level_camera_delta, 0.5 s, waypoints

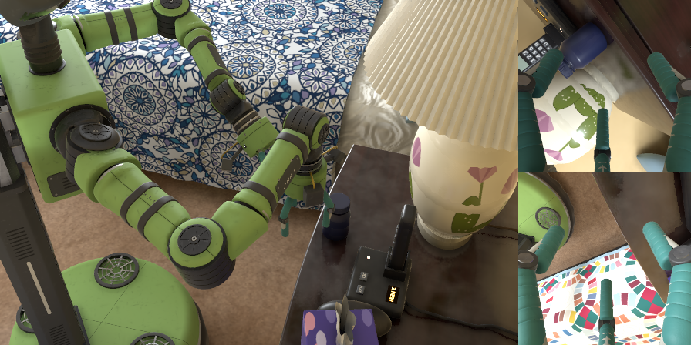R 80 859 799, 1 100 0, 97 -1 -23, 82. L 66 896 949, 60 58 -55, -42 82 39, 87. Camera 969, 0 68 74, 100 0 0

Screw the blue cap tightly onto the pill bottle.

R495502496500500501500 L495499505500500501500
